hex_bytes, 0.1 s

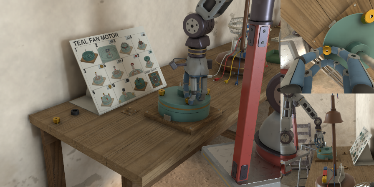R 183 425 1000, 0 100 0, -16 0 99, 16, tips 18 -16 146, 18 16 146, -18 5 142, -18 -5 142. Base. Camera 530, 0 38 93, 100 0 0

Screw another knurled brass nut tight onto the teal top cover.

8027D1801801802A99FD8800800800800800800800800800800800800800800800
